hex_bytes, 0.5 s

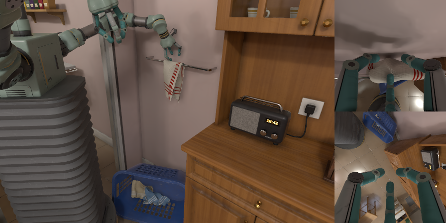R -171 79 758, 26 94 21, 96 -23 -16, 30, tips 0 -22 146, 20 11 146, -20 11 147. L 42 255 1390, 38 83 42, 92 -27 -29, 53, tips 0 35 146, 30 -17 147, -30 -17 147. Camera 1400, 0 43 90, 100 0 0

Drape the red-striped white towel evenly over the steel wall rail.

800800800800800800CAE80080080080080080080080080081D80E7E08008008009DF8007F2803800800800800800800
